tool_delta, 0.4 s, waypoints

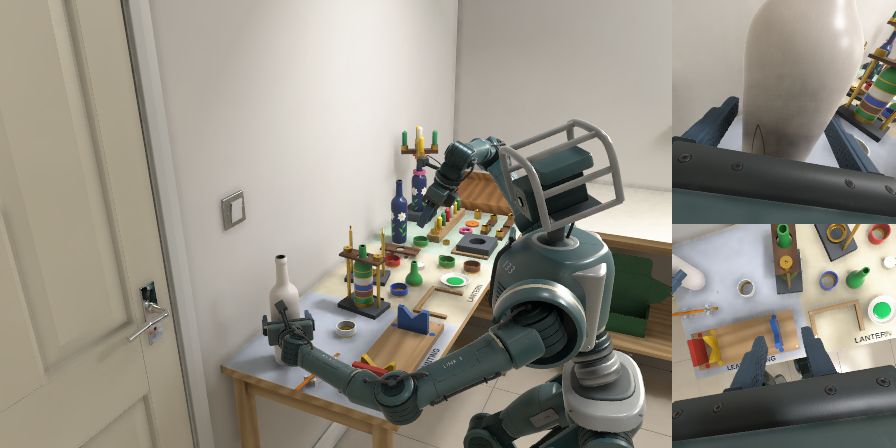R 217 625 1514, -37 90 23, 50 -2 86, 40. L -165 840 1389, -18 17 97, 98 1 19, 100. Base. Camera 1708, -1 38 92, 100 4 0

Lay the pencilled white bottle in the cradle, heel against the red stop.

R500500500 L500500500500499500456 B500500500
